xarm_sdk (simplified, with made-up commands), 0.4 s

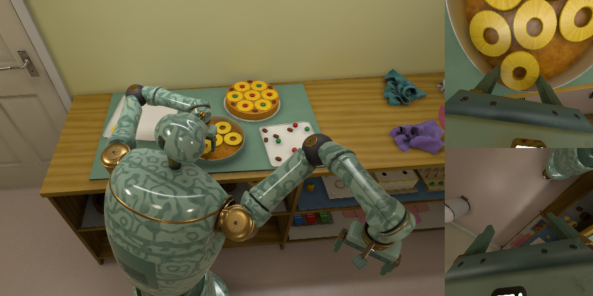R 179 -571 266, 1 0 -100, 0 100 0, 110. L 449 100 74, 0 0 -100, 18 -98 0, 76. Base. Camera -284 -445 1078, 57 35 -75, 51 -86 -2
right.set_servo_cartesian([178.9, -570.8, 265.7, -180.0, 0.6, 179.9])
right.set_gripper_position(850)
left.set_servo_cartesian([449.2, 100.3, 74.1, -179.8, 0.2, 10.3])
left.set_gripper_position(586)
base.move(0.0, 0.0, 0.0)

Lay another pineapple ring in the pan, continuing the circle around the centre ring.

right.set_servo_cartesian([179.0, -570.6, 265.7, -180.0, 0.6, 179.9])
left.set_servo_cartesian([444.9, 101.2, 41.4, -179.8, 0.2, 10.4])
left.set_gripper_position(571)
base.move(0.0, 0.1, 0.0)
